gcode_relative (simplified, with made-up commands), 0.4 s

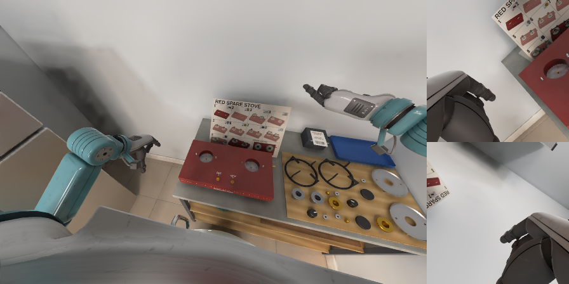R 530 -218 1328, 98 4 -18, -3 100 8, 72, tips 15 -12 123, 16 106 124, 6 43 75. L 327 313 1100, 0 0 -100, -100 0 0, 72, tips 15 12 123, 16 -106 124, 6 -44 74. Base. Head 13 51. Camera 94 17 1555, 61 14 -78, 23 -97 0

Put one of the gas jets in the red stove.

T1 G91 G1 X-32.2 Y-107.7 Z-66.3 A18.0 B33.5 C-25.0 S71.6
T2 G91 G1 X0.0 Y0.0 Z0.0 A0.0 B0.0 C0.0 S71.3
